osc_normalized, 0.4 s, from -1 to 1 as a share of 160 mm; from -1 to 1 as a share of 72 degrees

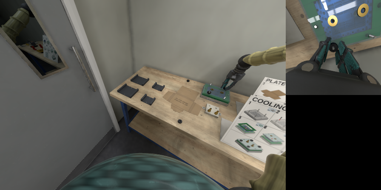R 788 -684 79, 0 0 -100, 90 44 0, 24. Base. Camera 133 2 596, 72 3 -70, 4 -100 0

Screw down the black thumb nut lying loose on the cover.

[0.000, 0.000, 0.000, -0.001, -0.004, -0.035, 0.74, 0.000, 0.000, 0.000]
